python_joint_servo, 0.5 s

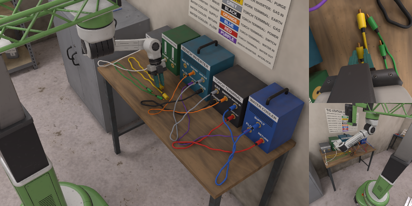R joints -76 56 102 81 -80 -76 92, 727 109 844, -7 -36 -93, -99 16 2, 21. Torso joints 542. Base. Camera -205 -1037 2085, 45 58 -68, 78 -63 -2
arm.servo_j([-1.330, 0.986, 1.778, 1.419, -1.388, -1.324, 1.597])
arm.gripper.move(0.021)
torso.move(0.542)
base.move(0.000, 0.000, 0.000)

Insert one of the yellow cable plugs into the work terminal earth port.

arm.servo_j([-1.467, 1.051, 1.696, 1.552, -1.407, -1.328, 1.241])
arm.gripper.move(0.000)
